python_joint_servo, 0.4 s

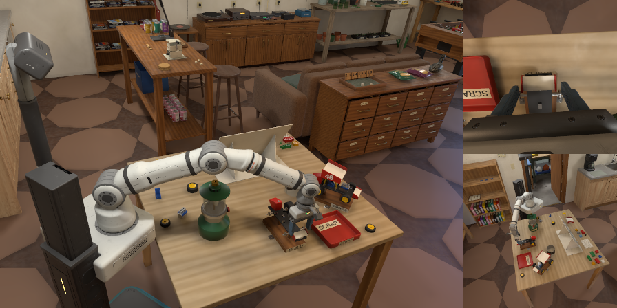R joints 57 62 51 0 67 63, 455 -610 122, 0 0 -100, -86 51 0, 75. Torso joints 533. Base. Camera -616 -899 1148, 73 43 -54, 53 -85 5
arm.servo_j([0.998, 1.088, 0.886, 0.006, 1.168, 1.105])
arm.gripper.move(0.075)
torso.move(0.533)
base.move(0.000, 0.000, 0.000)

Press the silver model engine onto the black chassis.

arm.servo_j([0.931, 0.946, 1.082, -0.004, 1.181, 0.886])
